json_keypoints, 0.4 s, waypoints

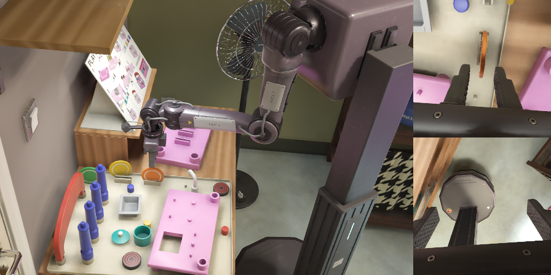R 410 -170 1220, 0 0 -100, 0 -100 0, 110. L 348 472 880, 0 0 -100, 84 -54 0, 30. Base. Camera -754 1027 1995, 64 -45 -63, -53 -85 7
{"right": {"points": [410.2, -169.9, 1340.1, 410.0, -105.0, 1220.0, 409.9, -235.0, 1220.1]}, "left": {"points": [347.2, 472.1, 1000.0, 368.5, 458.4, 880.1, 326.8, 485.3, 879.9]}, "base": [0.0, 0.0, 0.000]}

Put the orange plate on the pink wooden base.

{"right": {"points": [410.3, -169.5, 1340.0, 410.2, -104.6, 1219.9, 410.1, -234.6, 1220.0]}, "left": {"points": [348.0, 472.2, 945.4, 369.0, 458.5, 825.5, 327.6, 485.7, 825.4]}}
